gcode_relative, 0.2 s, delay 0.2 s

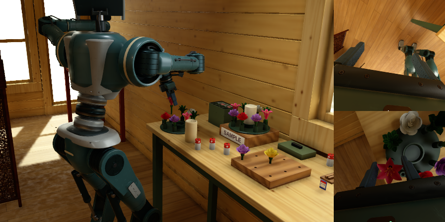R 509 33 122, 27 -15 -95, -47 -88 1, 53. L 381 439 296, 0 0 -100, 0 -100 0, 110. Base. Camera -777 -1066 595, 71 63 -30, 67 -75 1

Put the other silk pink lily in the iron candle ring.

T1 G91 G1 X-0.2 Y0.3 Z-5.4 A0.0 B0.0 C0.0 S51.8
